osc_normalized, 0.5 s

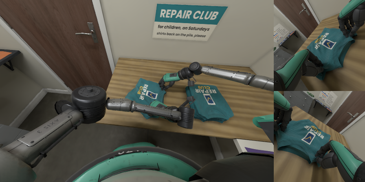R 466 -261 34, -3 11 -99, 45 89 8, 0, tips 14 43 123, 23 54 126, 5 58 124, -13 51 122, -28 52 109. L 312 -157 33, 11 -1 -99, -79 -61 -8, 0, tips 15 -39 125, 20 -54 126, 3 -54 126, -13 -47 121, -28 -49 109. Base. Head -9 49. Camera 110 -12 534, 58 -10 -81, -15 -99 1

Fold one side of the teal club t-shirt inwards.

[0.000, -0.002, -0.006, 0.000, 0.000, 0.000, 1.00, 0.000, 0.000, 0.000, 0.000, 0.000, 0.000, 0.000, 0.000, 0.000, 0.000, 0.000, 0.000, 0.000, 0.006, 0.000, -0.003, -0.005, -0.009, 0.000, 0.000, 0.000, 1.00, 0.000, 0.000, 0.000, 0.000, 0.000, 0.000, 0.000, 0.000, 0.000, 0.000, 0.000, 0.000, 0.000, 0.000, 0.000, 0.000, 0.000, 0.000, 0.000, 0.000]
